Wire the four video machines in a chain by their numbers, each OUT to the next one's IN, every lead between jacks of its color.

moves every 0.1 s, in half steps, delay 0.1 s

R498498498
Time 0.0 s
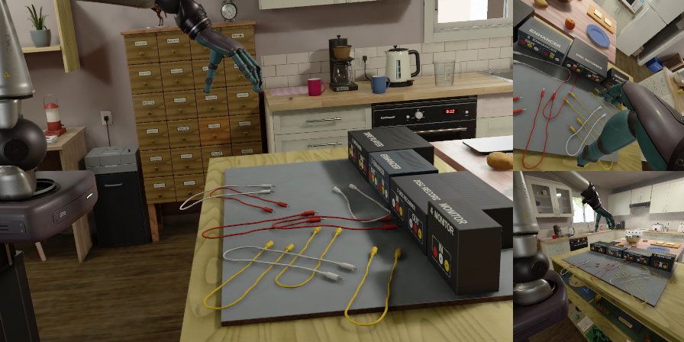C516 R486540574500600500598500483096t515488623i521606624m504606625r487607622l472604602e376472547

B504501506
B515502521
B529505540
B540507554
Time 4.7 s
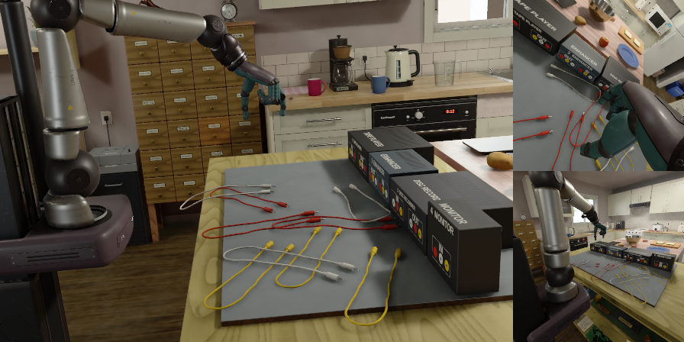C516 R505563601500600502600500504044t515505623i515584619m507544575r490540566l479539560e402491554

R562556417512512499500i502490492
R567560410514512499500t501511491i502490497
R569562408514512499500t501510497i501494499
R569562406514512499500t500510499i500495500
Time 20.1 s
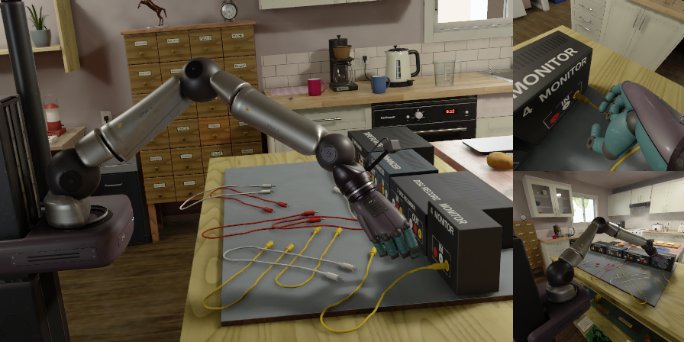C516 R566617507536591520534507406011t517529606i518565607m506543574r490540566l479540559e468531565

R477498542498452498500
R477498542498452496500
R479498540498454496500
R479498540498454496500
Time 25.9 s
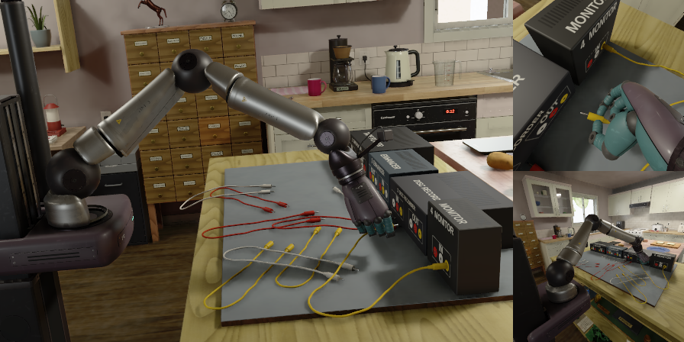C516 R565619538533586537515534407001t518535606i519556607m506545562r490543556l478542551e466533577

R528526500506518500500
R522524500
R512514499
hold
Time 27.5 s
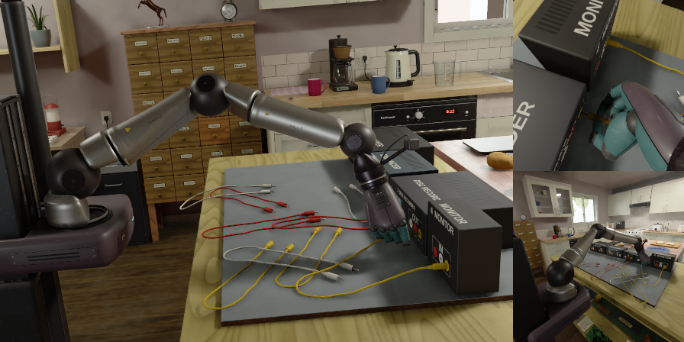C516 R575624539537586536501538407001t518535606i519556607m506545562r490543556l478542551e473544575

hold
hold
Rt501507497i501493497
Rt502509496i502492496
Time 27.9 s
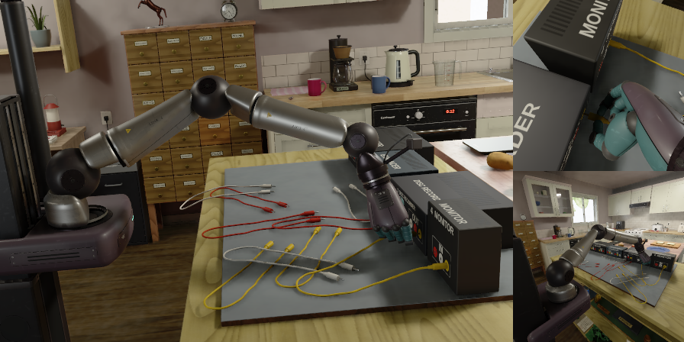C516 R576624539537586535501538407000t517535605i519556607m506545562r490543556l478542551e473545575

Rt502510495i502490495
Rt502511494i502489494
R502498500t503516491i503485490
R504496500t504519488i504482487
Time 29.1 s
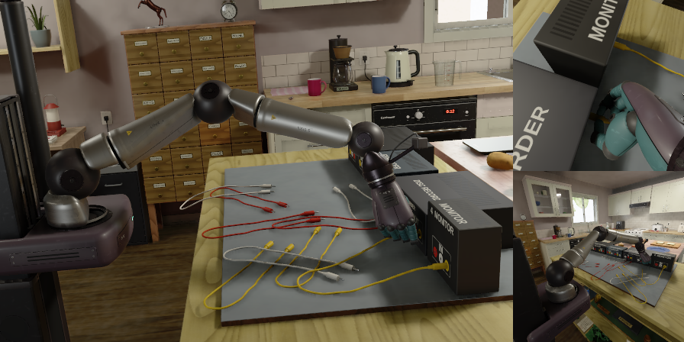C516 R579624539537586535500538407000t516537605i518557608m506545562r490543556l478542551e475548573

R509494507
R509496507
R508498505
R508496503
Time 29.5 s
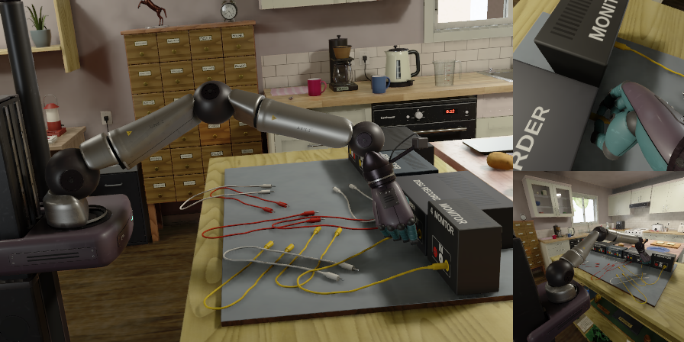C516 R579624539537586535500538407000t516537605i518557608m506545562r490543556l478542551e475548573

R506494502
R502496500
R498498498
hold
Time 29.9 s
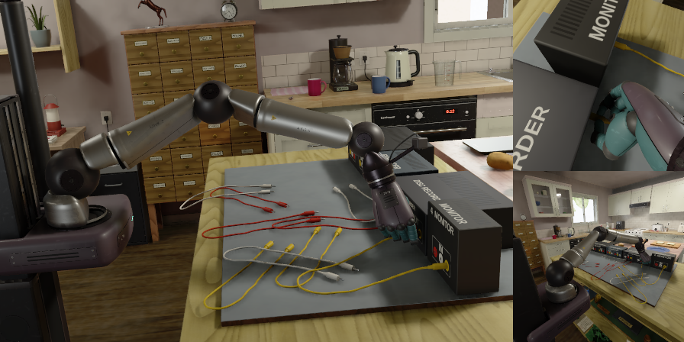C516 R579624539537586535501538407000t516536605i518557608m506545562r490543556l478542551e475548573

R498498500
hold
hold
R498498498
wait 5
R498498498
hold
Rt504517490i504482488
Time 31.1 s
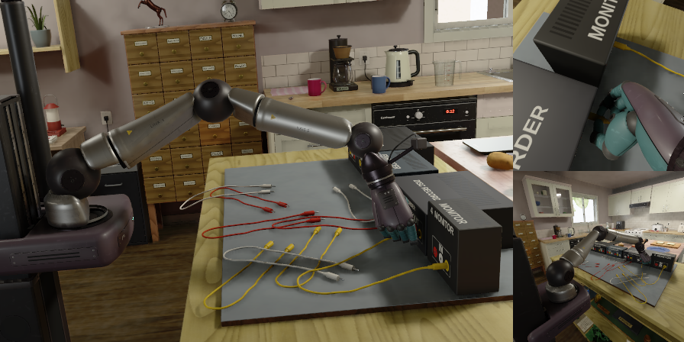C516 R578624539537586535501538407000t517536606i519556608m506545562r490543556l478542551e474547573

Rt502508496i502492495
R498496500t500499500i500501500
Rt500497500i500503500
Rt500495501i499505500
Rt500496500
Rt500499500
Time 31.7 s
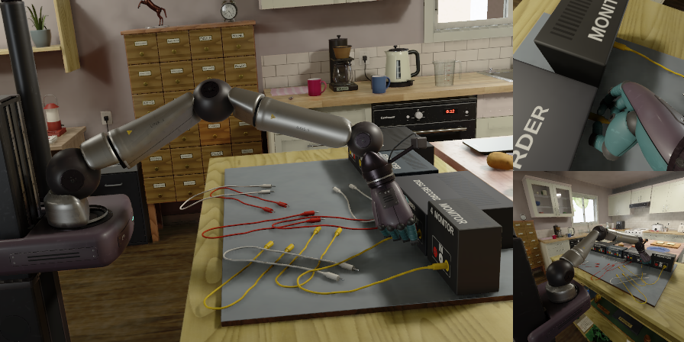C516 R579623539537586535501538407006t517531606i518561608m506545562r490543556l478542551e474547573

Ri499502500m500499505r500499502l500499501
Ri500501500m500498507r500498506l501498505
R494492498t501500500m500498508r500499504l500499504
R490484497t501496500i500503499m500500506r500497504l500499503
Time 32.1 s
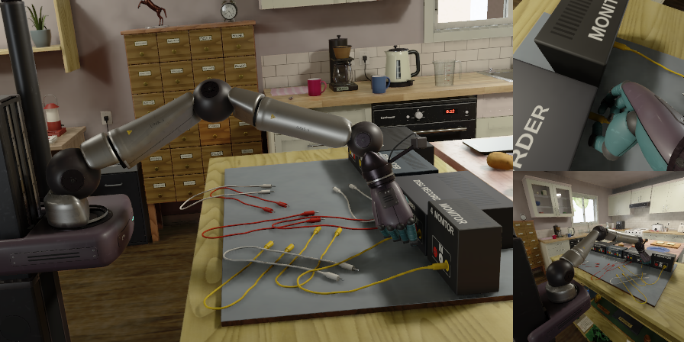C516 R578623539537586535501538407006t517532606i518563608m506543569r490541560l478540555e474547573

R476472498m500501504r500498504l501498503
R459462495m500501503
R435466489496508500500l501499502
R416474479490520499500r500501502l500500501
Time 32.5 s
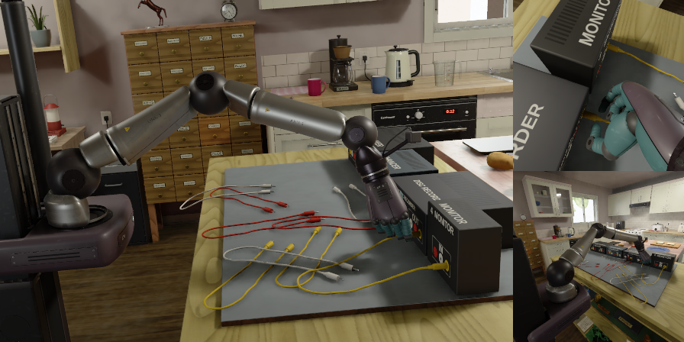C516 R573618538537586535500537407011t518528606i518566607m506543574r490539564l479538558e470540576

R408488473486530499500
R411494467482536499500l500501501
R417500464482538501500
R423502464480540504500l500501501
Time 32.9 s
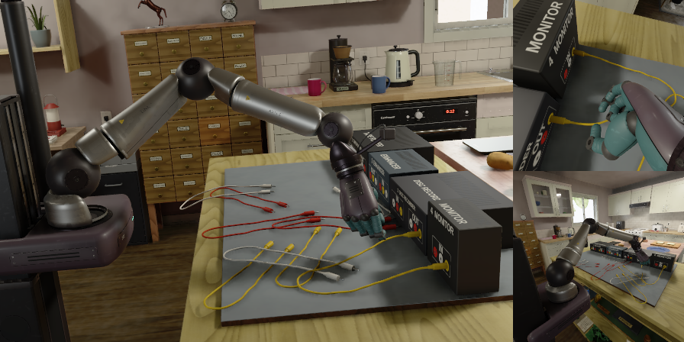C516 R559617533543588519483529406011t518528606i518566607m506544574r490540566l479539559e463535586

R425504464480540504500
R425504464480540506500
R425506464480540506500
R425506464481540508500
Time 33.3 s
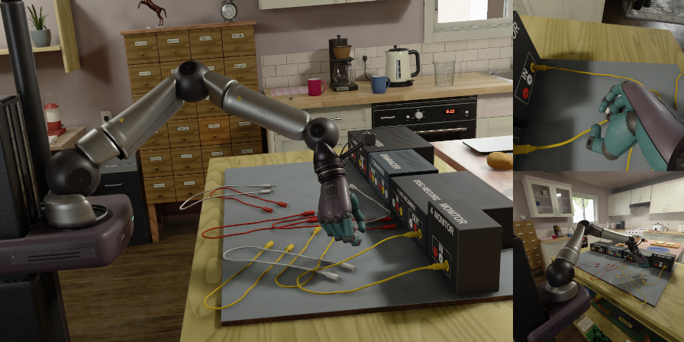C516 R546618526543590499461518410011t518528606i518566607m506544574r490540566l478539559e460539595

R427506464481540508500
R429506464483538509500
R433504465485536509500
R441504471487530509500
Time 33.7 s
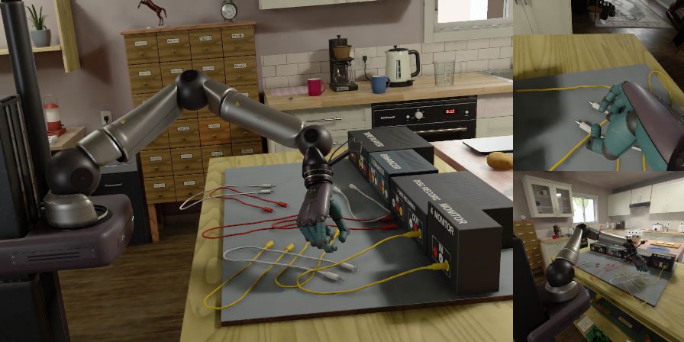C516 R535619519537591481441507419011t518528606i518566607m506544574r490540566l478539559e460545600

R454502478489524507500
R465502483492518505500
R479502488496512502500
hold
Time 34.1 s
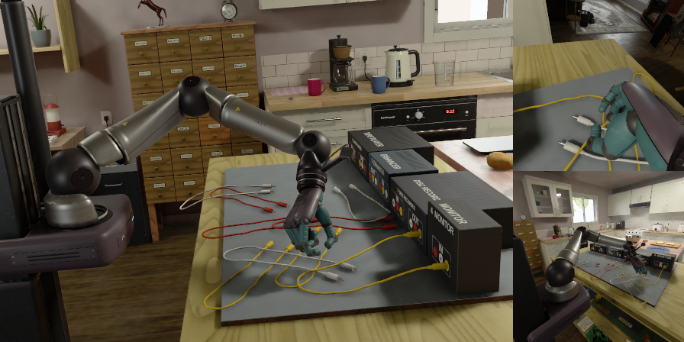C516 R528620515531591472432501427011t518528606i518566607m506544574r490540566l478539559e460549602

hold
R498498498
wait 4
R498500496
hold
hold
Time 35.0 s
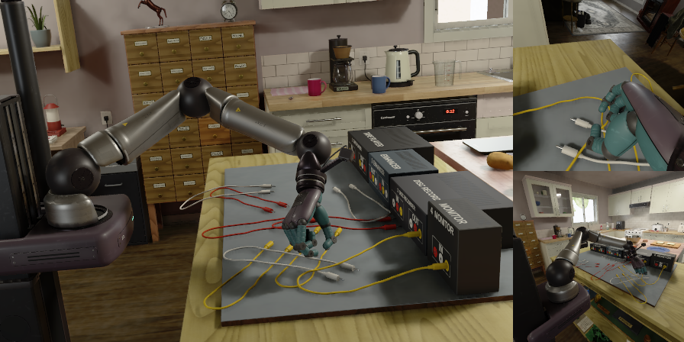C516 R528620515531591471431500427011t518528606i518566607m506544574r490540566l478539559e461549602

R498500496
hold
hold
R502508494
R505520492
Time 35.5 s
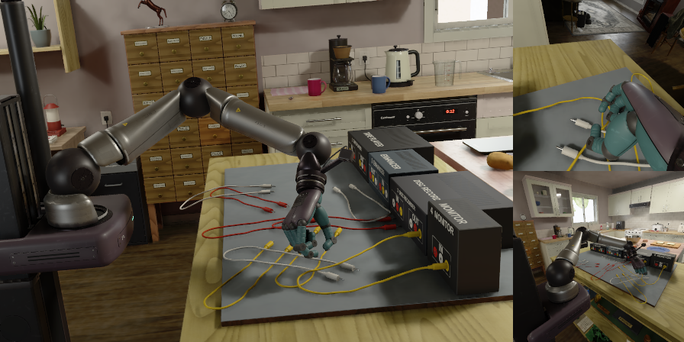C516 R528620515531591471431500427011t518528606i518566607m506544574r490540566l478539559e461549602

R513538485
R517552483498500500500t499505500i500496500e525544488
R517556483e527548486
R513550485t500504500i500495500e523544488
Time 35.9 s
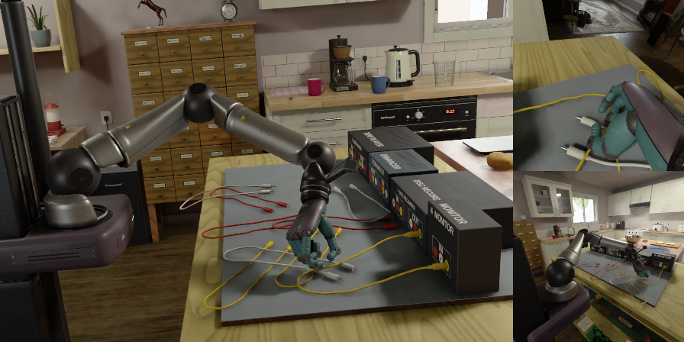C516 R530628512530591471431500427007t517531606i518563608m506544574r490540566l478539559e465555600

R507536489500500500500i500495500
R501522492t500501500
Rt500502500i501495500
Rt500503500i501495500
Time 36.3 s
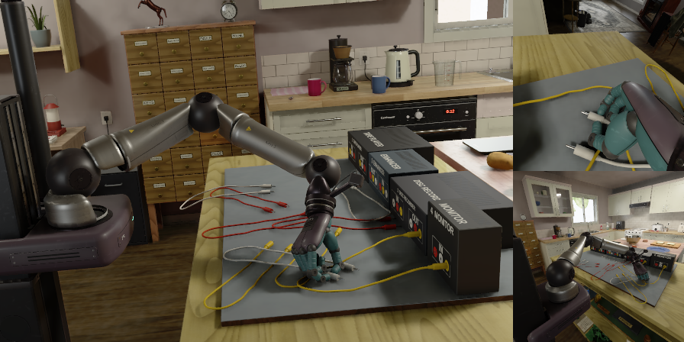C516 R532632511530591470431499427003t518533606i518558608m506544574r490540566l478539559e466558599

Rt500501500i500499500
Rt501506498i501495497m500500499r500500499l501500499
Rt501512494i502489493m500500497r500500497l501500497
Rt502516492i503485491
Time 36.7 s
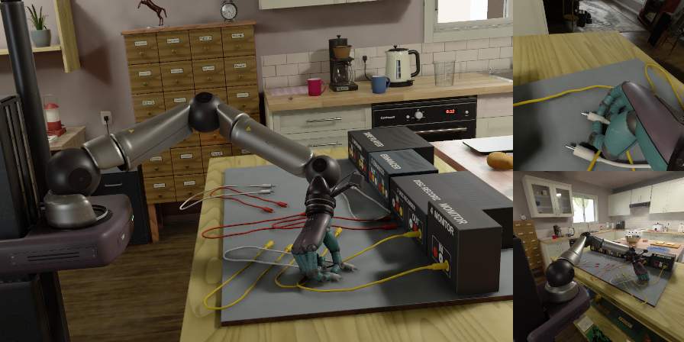C516 R532632511530591471431500427000t518535606i519556607m506544573r490540565l479539558e466558599

Rm500500497r500500497l501500497
Rm500500497r500500497
R498498498m500500497l500500498
R498488498m500500497r500500497l500500498
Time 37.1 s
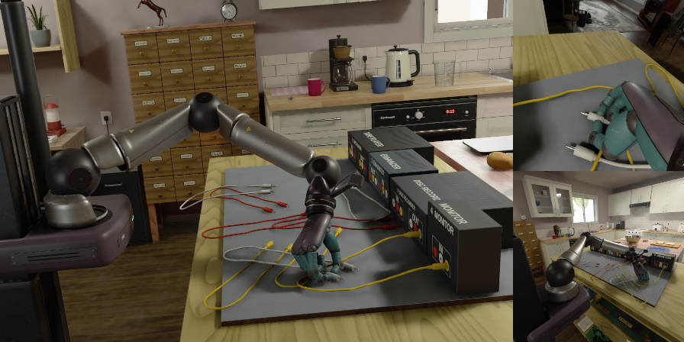C516 R532632511530591470431499427000t518535606i519556607m507544569r490540561l479539555e466558599

R502470498500498500500
R506448498500496502500t501514493i503487493m500500497r500501497l500501498
R518434495496488504500t501509496i502491496m500500497l500501498
R535432491491478509500t500507497i501493497m500500497r500501498
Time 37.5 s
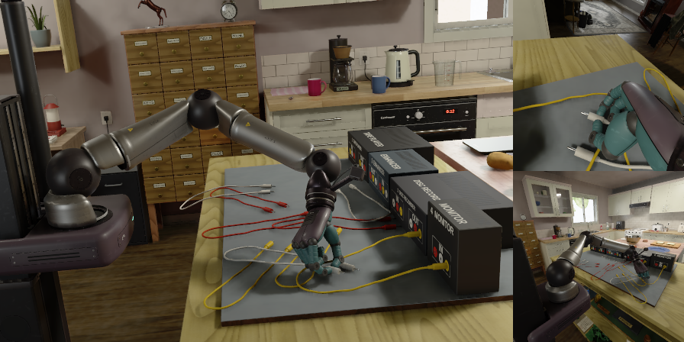C516 R533625511530591471433499426000t518535606i519556608m507544565r490541558l479540553e466555598

R551446488487468511500m500501498r499501498l500501499
R561462485483460513500m500501498l500501499
R567474485481458514500i502492496m500501499r499501499
R569482484479456514500
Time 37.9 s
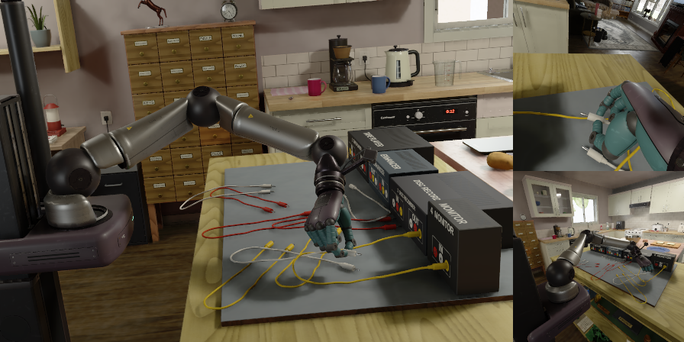C516 R542618509530590469450487414000t517535606i519556608m507545563r490542556l478541551e466555597

R569486484479456512500
R567488485479456510500
R567488487479456508500t501509495i500491494r500501499
R567488487478456506500t501508496i500492495
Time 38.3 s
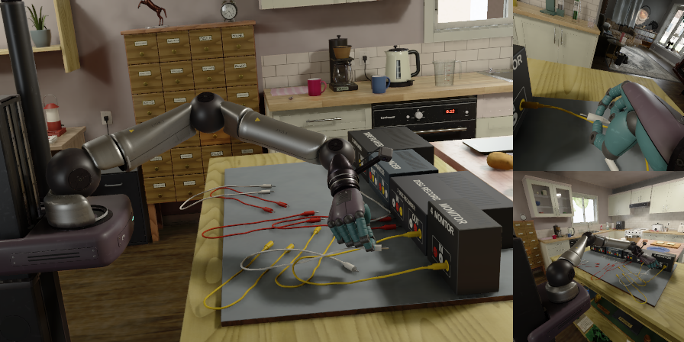C516 R554616507532588466474474407000t517535606i519556608m507545563r490542556l478541551e468559596

R569494486478456506500t502509495i502491495
R569504486478458504500t501509496i501492496
R563520487480464502500t501510495i502491495
R553540490486474499500t501512494i502489494
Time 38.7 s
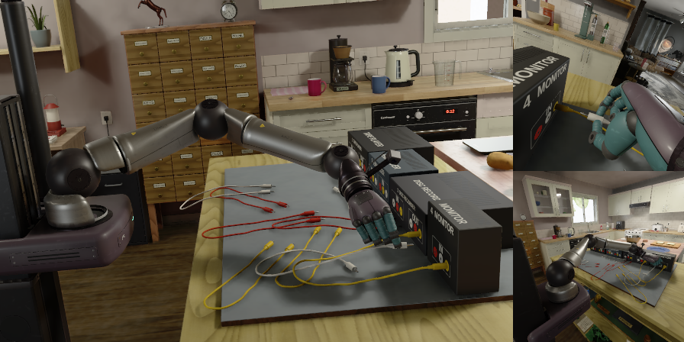C516 R566616505538585463497461408000t517535606i519556608m507545563r490543556l478541551e471564594

R540546493490484499500t502513493i503488493
R524542496i502489493
R512528499t501508496i501493496l500501500
R502514500
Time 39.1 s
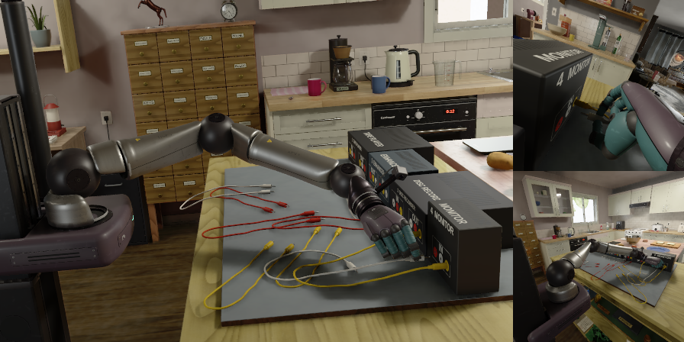C516 R572623505541583462504457410000t518535606i519556608m507545563r490543556l478542551e473572592

R498506498i501493496
hold
hold
hold
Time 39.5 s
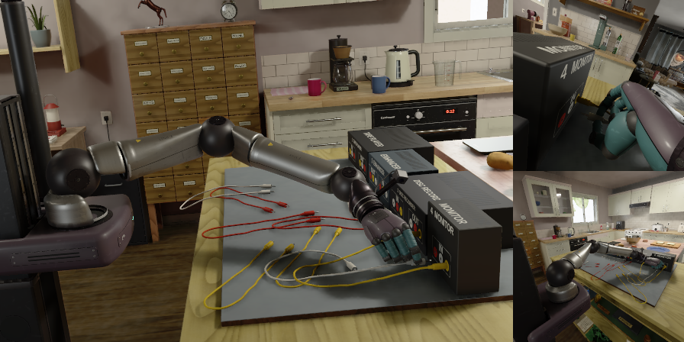C516 R572624505541583462504457410000t518535606i519556608m507545563r490543556l478542551e473572592

R502498498
R508496499502502500500
R512496499502504500500
R512496499
R512496497
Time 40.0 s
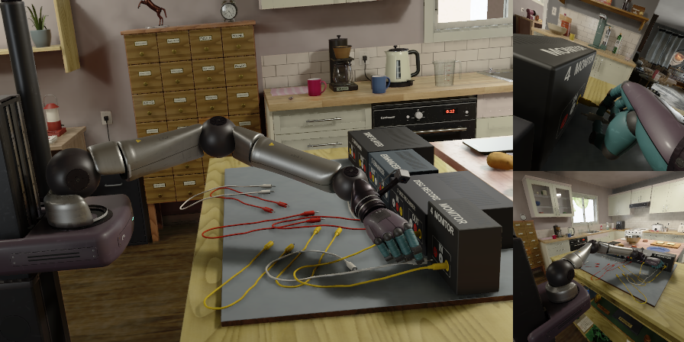C516 R574624505541583462502458409000t518535606i519556608m507545563r490543556l478542551e474572590

R512496499500502498500
R514498499
R512498499
R514498499
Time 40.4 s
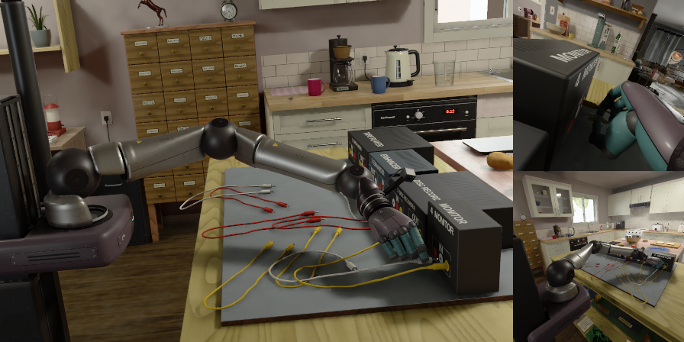C516 R576623505541583462501458409000t518535606i519556608m507545563r490543556l478542551e475574588

R512498499
hold
Ri501492496
R502500500t502510495i502490495
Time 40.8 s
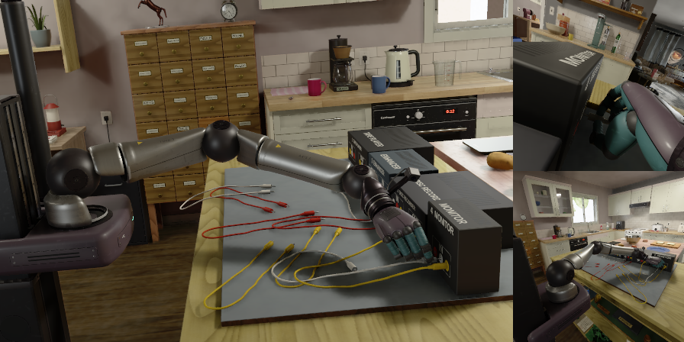C516 R578623505541583462501458409000t517535606i519556608m507545563r490543556l478542551e476574586

Rt502512494i502489494
Rt503513493i503488492
Rt503515492i503486491
R502498500t504521487i505481487
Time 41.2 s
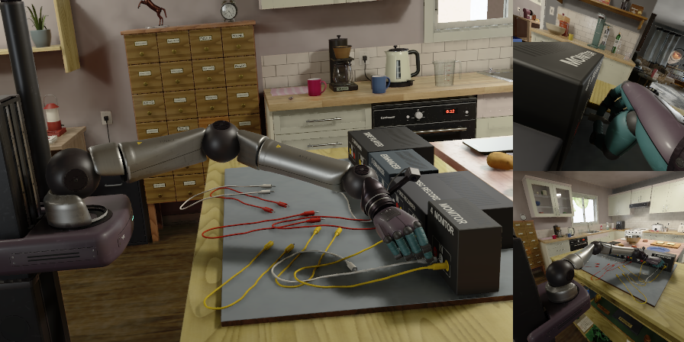C516 R578623505541583462501458409000t517535606i518556608m507545563r490543556l478542551e476574586

R506498502t504522486i505480486
R510498503i505480485
R514498505
R516498505
